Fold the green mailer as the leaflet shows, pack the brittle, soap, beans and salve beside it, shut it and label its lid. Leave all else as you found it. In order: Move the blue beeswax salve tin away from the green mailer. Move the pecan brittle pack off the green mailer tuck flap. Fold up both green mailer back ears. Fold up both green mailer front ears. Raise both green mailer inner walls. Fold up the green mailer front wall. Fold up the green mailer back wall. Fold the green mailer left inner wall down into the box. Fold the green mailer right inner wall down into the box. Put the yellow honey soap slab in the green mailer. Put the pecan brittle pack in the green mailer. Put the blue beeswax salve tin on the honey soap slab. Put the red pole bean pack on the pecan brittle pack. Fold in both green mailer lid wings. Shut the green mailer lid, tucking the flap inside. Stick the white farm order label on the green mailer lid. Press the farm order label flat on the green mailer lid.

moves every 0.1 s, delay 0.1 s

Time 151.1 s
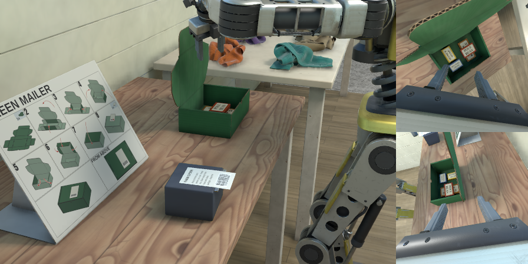C524 R512599677479571433405501531068e593558692 L511593603507591541589476539060e524550510

L496485492505519503500e502498493
L494483493507518504500e503498491
L493481493509516505500e504500488
L492479493510515505500
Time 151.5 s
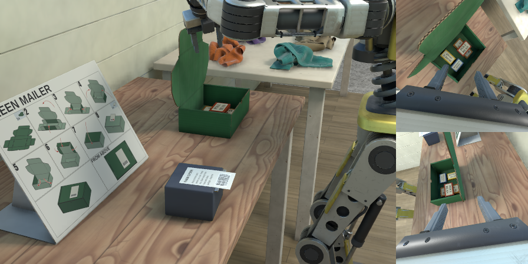C524 R512599677479571433405501531068e593558692 L508586599513587548597479512060e525549506

L491477494511515506500
L490477494512514506500
L488477495512514506500
L485479497511514506500
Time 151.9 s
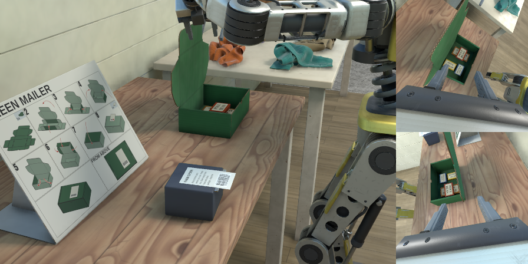C524 R512599677479571433405501531068e593558692 L504576597518579559598487488060e526550502

L474484503511513506500
L464490508510511506500
L465497510508508505500
L472501509505505503500
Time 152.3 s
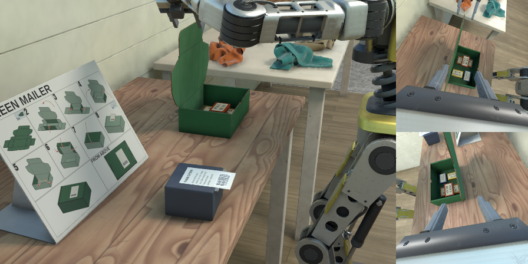C524 R512599677479571433405501531068e593558692 L491571599522572566596498471060e524552510

L484501506
L494501502
L499500500500500501500
hold
hold
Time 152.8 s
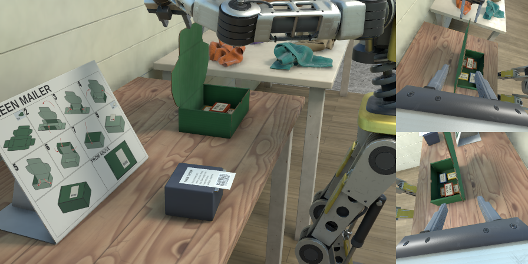C524 R512599677479571433405501531068e593558692 L487572601522571567595500468060e523553514

R499505495500500500466 L502506506500499500475
R497511490 L504513513e500502502
R496516486 L507520519
R495519483500500501500 L508522522
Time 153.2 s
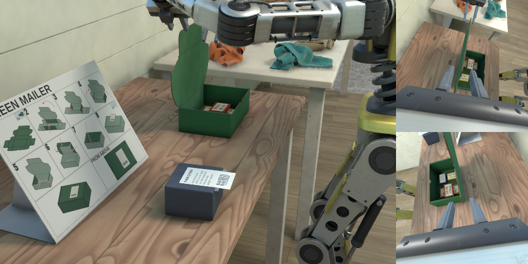C524 R511603673479571433405501531034e593560692 L489576605522571567595500469035e522554515

R494519482 L508524522
R494518483 L506521520
R495515485 L505518517
R497512489 L504514513
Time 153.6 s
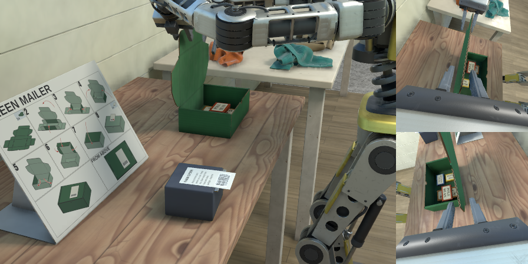C524 R509611666478571433405500531034e591564690 L491585614522571567595500469035e522558520

R498507494 L503508508
hold
R500500499 L500500500
hold
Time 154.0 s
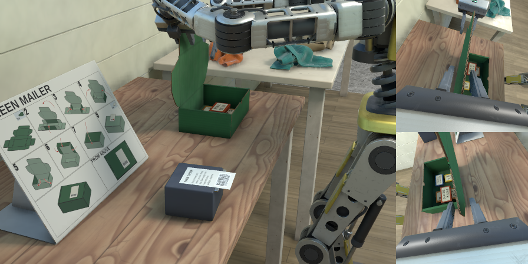C524 R508612664478571433405500531034e591565690 L492587616522571567595500469035e522559521

hold
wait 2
R500500501500500500465 L500500500500500500465
hold
hold
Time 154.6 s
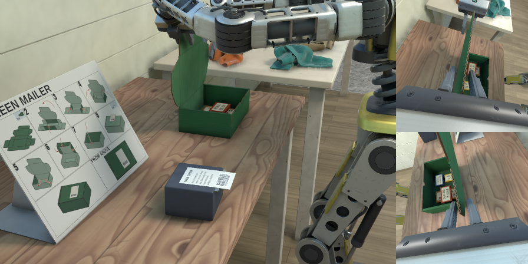C524 R508612664478571433405500531002e591565690 L492588616522571567595500469002e522559521

hold
L500500500501500502500
L501500500502500506500
L502501499503500510500
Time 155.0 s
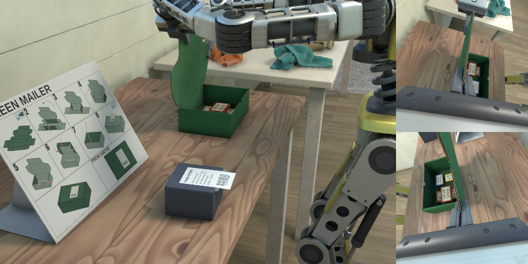C524 R508612665478571433405500531002e591565690 L493588616519571568595504469002e522559519

R500500499 L503501499504500514500
L504501499505500517500e505501478
L504501499506500518500e505501479
L504502499506500518500e506501479
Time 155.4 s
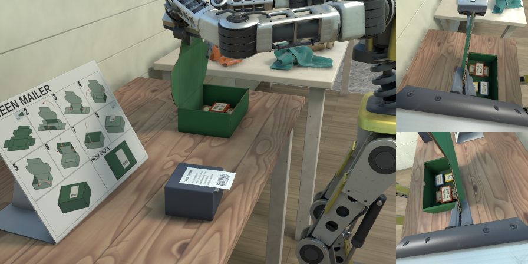C524 R508612664478571433405500531002e591565690 L494588615504568573592527470002e524560511

L503502499506500519500
L503503499506500519500
L503503499506500519500
L503504499506500519500
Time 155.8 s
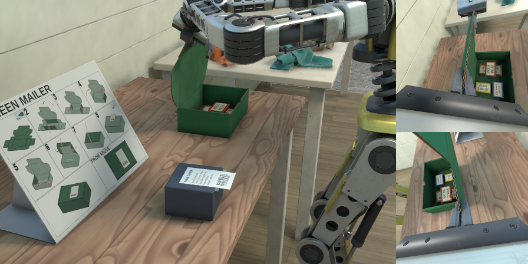C524 R508612664477571433405499531002e591565690 L496588615486560579581553474002e527561503

L502504499506500519500
L502504499506500518500
L502504499506500518500
L502504499506500518500
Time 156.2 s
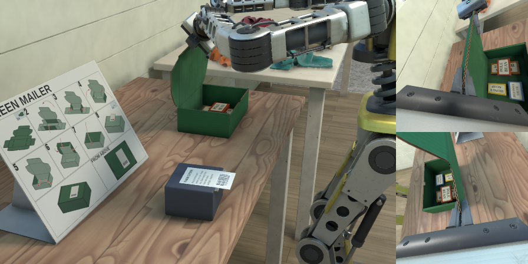C524 R508612664478571433405499531002e591565690 L497590614472547584563575479002e529565498

L502505499506500518500
L501505500506500518500
L501505500506500518500
L500505500506500518500
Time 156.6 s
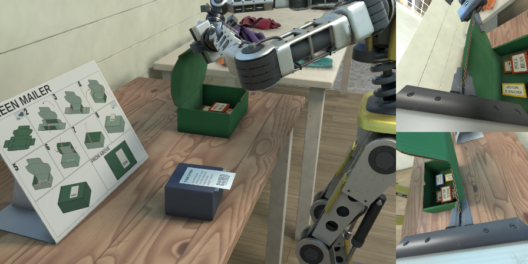C524 R508612664478571433405500531002e591565690 L498591614461530587541590487002e534575495

L500505500506500518500
L500505500506500518500
L500505500506500517500
L500505501506500518500
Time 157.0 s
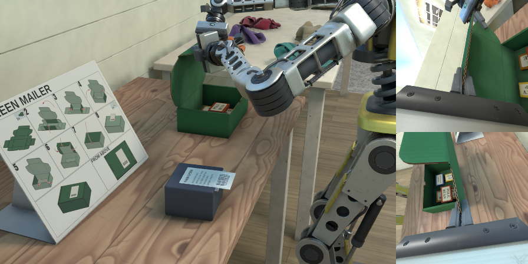C524 R508612664478571433405500531002e591565690 L499593614456512589516599495002e542589495

L499505501506500518500
L499505501506499518500
L499504501506499518500
L499504501506499518500
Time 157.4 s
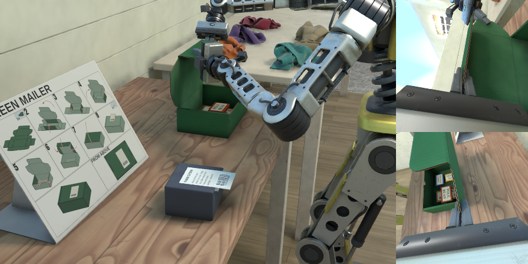C524 R508612665477571433405500531002e591565690 L499595614456492589489599504002e554605499

L498504501506500518500
L498504501506500518500
L498504502506499518500
L498504502506499518500
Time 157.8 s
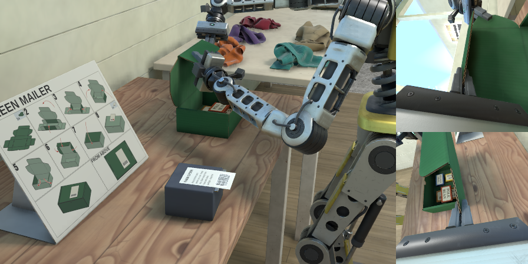C524 R508612664478571433405500531002e591565690 L498597614461473588464592512002e566617509

L498504502506499518500
L498504502505499516500
L498503502504499512500
hold
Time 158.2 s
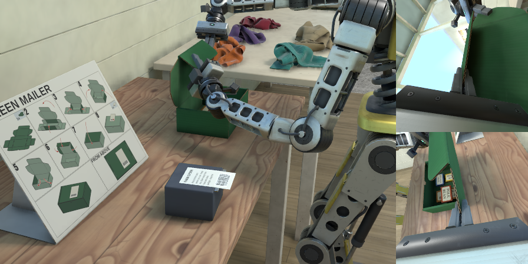C524 R508612664478571433405499531002e591565690 L498599614468458585444581518002e570621520

L500500501500499498500
L500498501498499492500
L500497501496500487500
L500496500495500485500
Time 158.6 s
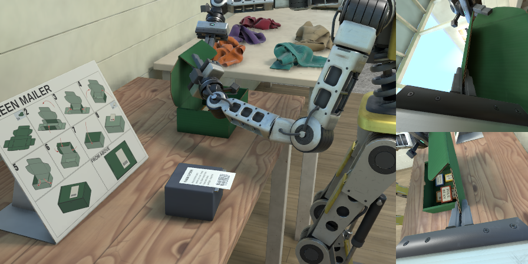C524 R508612665477571433405500532002e591565690 L498598614464464586452586516002e570620516

L501496500495500484500
L501496500495500484500
L501496500495500484500
L500496501495500484500
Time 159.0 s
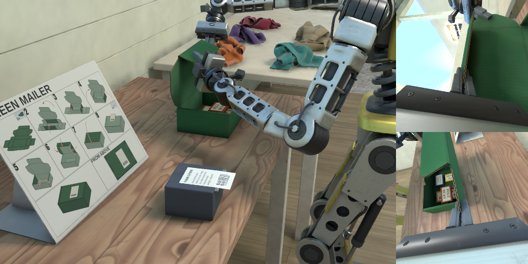C524 R508612665477571433405500532002e591565690 L499596614457481588474596508002e562613505

L500495501495500484500
L500495501495500484500
L500495500495500484500
L500496501495500484500
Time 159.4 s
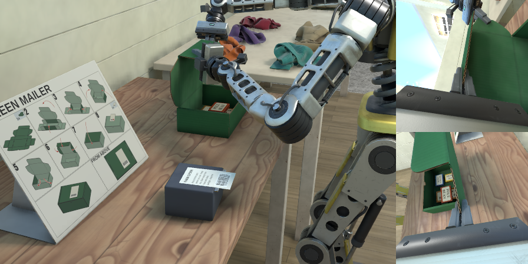C524 R508612665477571433405500532002e591565690 L499594614455499589499600500002e548599497

L499496501495500484500
L499496501495500484500
L499496501495500484500
L499497501496500487500
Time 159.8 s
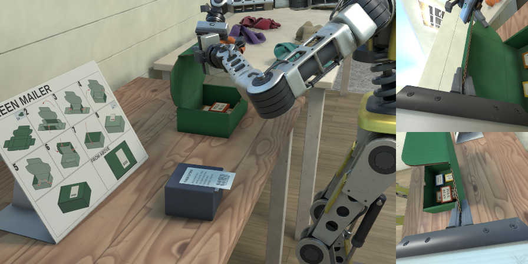C524 R508612665478571433405500532002e591565690 L499593614457517589523597492002e538583494

L499498501497500490500
R500500499500499500500 L500499501498500494500
L500500501499500497500
hold
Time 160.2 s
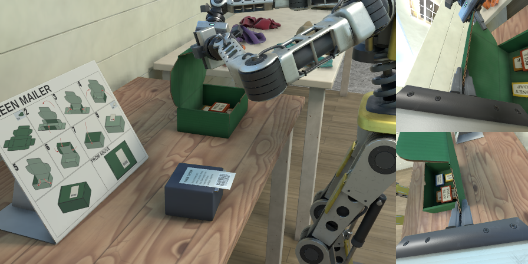C524 R508612665478571433405500531002e591565690 L498592614459524588532594489002e535577494

hold
L500500500
hold
hold
hold
R500500499 L500500500
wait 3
L500500500500500500538
hold
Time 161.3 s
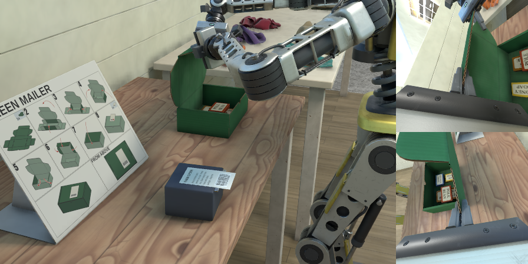C524 R508612664478571433405500531002e591565690 L499592613459524588533594489003e535577494

hold
hold
hold
L502498495500500499500
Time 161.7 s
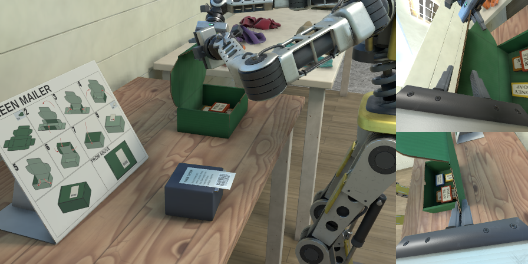C524 R508612664478571433405500531002e591565690 L499592613459524588533594489040e535577494

L506494487499500497500
L510489475498500494500
L514484463497500491500
L512486462496500488500
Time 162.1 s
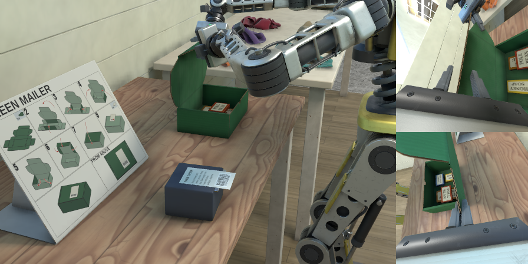C524 R508612664478571433405500531002e591565689 L502589606460529587538591487040e538568485

L505491468495500485500
L497495477494500483500
L492498483494500482500
L491500487495500482500
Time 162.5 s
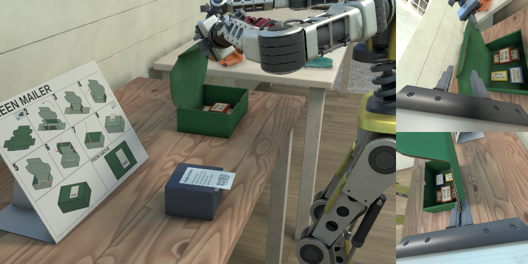C524 R508612664478571433405500531002e591565690 L503585593468543584557580481040e542555478

L491501488495500482500
L491501489494500481500
L491501490494500481500
L490501490495500482500
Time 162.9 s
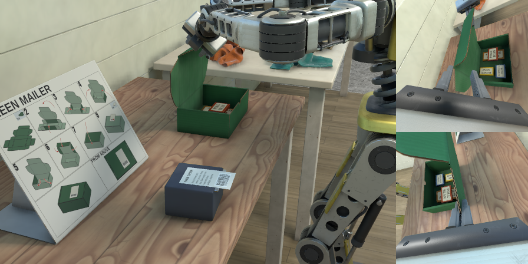C524 R508612664478571433405500531002e591565689 L498585588481557580576560475040e540553480

L490501490495500482500
L490500489494500482500
L490500490494501483500
L489501490495500483500e489496513
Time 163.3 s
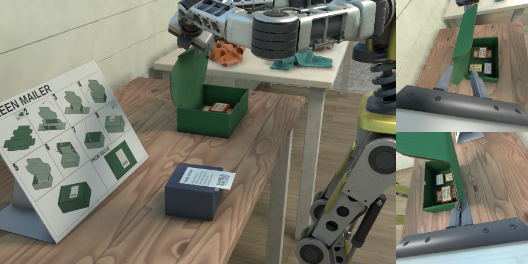C524 R508612664478571433405500531002e591565689 L494585583498566575589536471040e536553484

L489503489494500482500e488496515
L486508489494500482500e486498518
L482514491494500483500
L479524495496500487500
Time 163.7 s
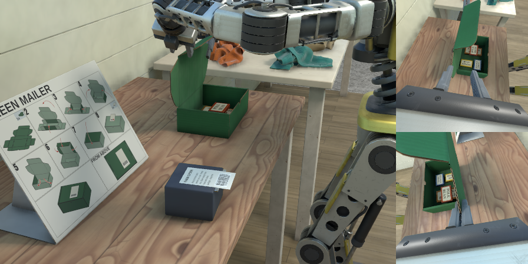C524 R508612664478571433405500531002e591565689 L489588579516570569595509469040e531552492

L478534501498500493500
L484536508
L494530514
L502525518
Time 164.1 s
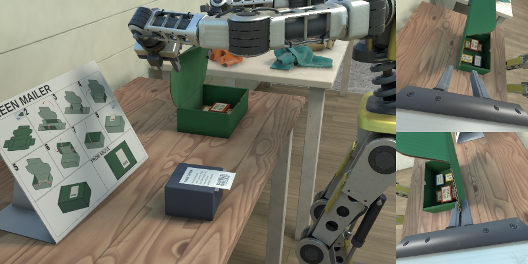C524 R508612664478571433405500531002e591565689 L481601581523570567595499468040e527558502

L505523520
L506521520e498506509
L506518517
L504511511
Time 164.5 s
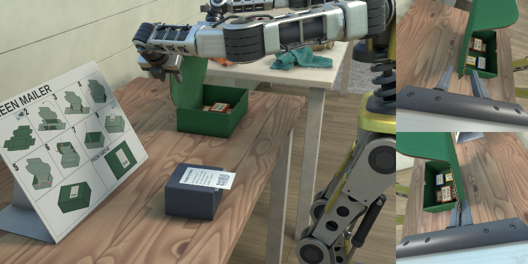C524 R508612664478571433405500531002e591565690 L483610589523570567595499469040e525561506

L502505505
L500501501
hold
L500500500500500500460
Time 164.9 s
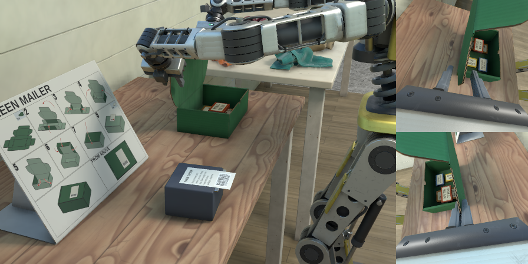C524 R508612664478571433405500531002e591565690 L484612591522571567595500469040e525562507

hold
hold
hold
hold
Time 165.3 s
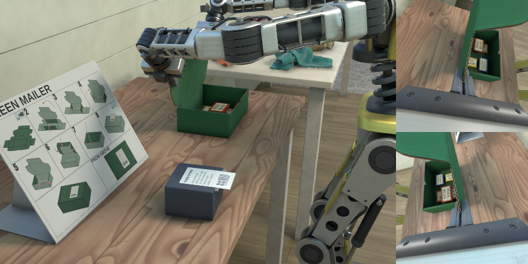C524 R508612664478571433405500531002e591565690 L484612591522571567595500469002e525562507

R500500499501502501500 L500500499500498501500
R500500498501504503500 L500500498501496503500
R502500497501508504500 L502500497501492503500
R504500496501514502500 L504500498500486502500
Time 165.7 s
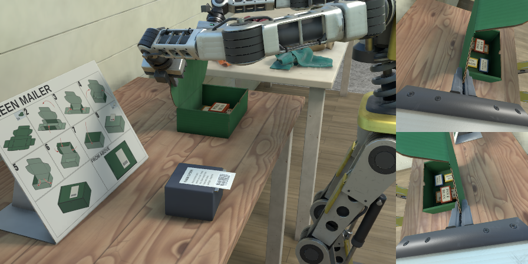C524 R508612664474571434406497535002e596565693 L484612591518570569596502473002e527562503

R505500496500517501500 L506500499500482500500
R506500496500518500500 L507500499500482500500
R505501496500519500500 L507500500500482499500e507488484
R505501496500519500500 L506501501500481499500
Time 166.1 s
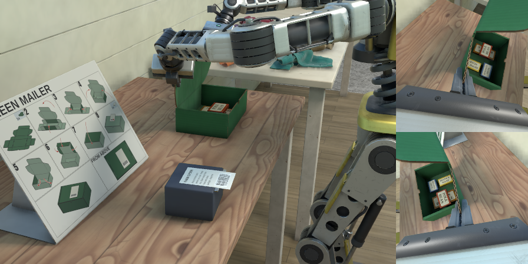C524 R511613662457570443418496557002e607565699 L487612590499570572600504498002e531559494

R505501496500518500500e517488509 L506501501500481499500
R505501496500518500500 L506501501499482499500
R504501496500519499500 L506501502499482499500
R503501495500519499500 L507501502499481499500
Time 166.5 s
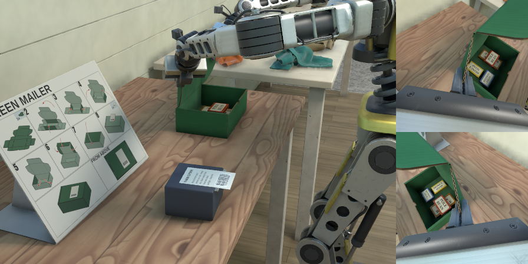C524 R513613660443569456437497577002e613560703 L489613590480569570597503525002e532553491

R503501495500519499500 L507501503499481499500
R503501495500518500500 L506501503499482499500
R503501494500518500500 L505501504500482499500
R502501494500518499500 L504501504500481499500
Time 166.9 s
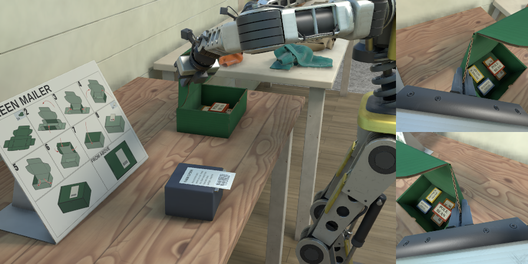C524 R514613658433569473460497592002e614557703 L492612591462568562587503550002e532554491

R501501494500518500500 L504501505500481499500
R501502494500518500500e491510496 L504501505500481499500e492507516
R500501494499519500500e487509494 L503501505500481499500
R499501494499519499500 L503501505500482498500
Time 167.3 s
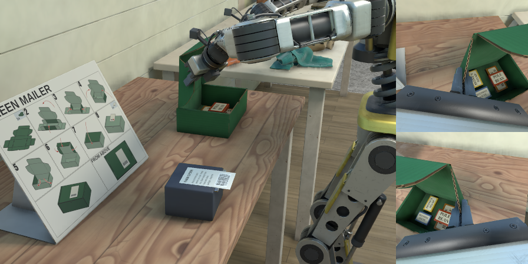C524 R515613656427568491487498599002e611561702 L494612593446568550569502572002e529558497

R499501494500519500500 L502501505500482498500
R499502494500518500500 L502501505500481499500
R498501494499518500500 L502501506499481499500
R497501494499518499500 L501501506499481498500
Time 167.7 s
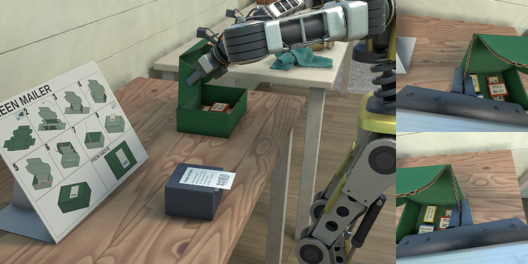C524 R515613653427568511514499599002e603565698 L496612595435568535547500588002e525562507

R497501494500519500500 L502501506500482499500
R499502494500518501500 L503502505501482500500e494504530
R503504495501513506500 L505504503502487504500e497507522
R507507496504506512500 L509507499504494511500e501513511
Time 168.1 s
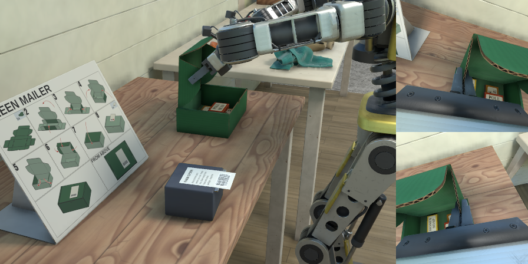C524 R514613650432567529540500592002e595570691 L497613598427567517522499597002e523565519

R511510496505502516500 L512510496505499515500
R512511497506500517500e508517499 L512511495505500516500
R511512498506499516500 L511512496505501516500
R511512498507499516500 L510512496504501516500
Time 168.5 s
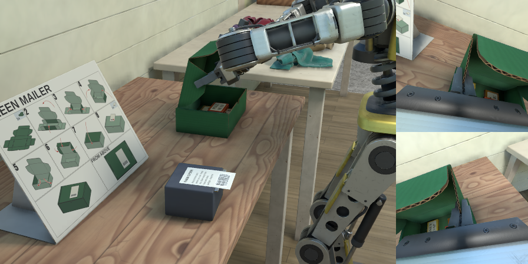C524 R519616648419546535541504591002e598577691 L501616596413546520521497598002e525573520

R510513498507499516500 L510513496504501516500
R509513498507499516500 L509514496505501516500e506518508
R508514499507499516500 L508514496504501516500
R507514499507499516500e501517490 L507515497504501515500
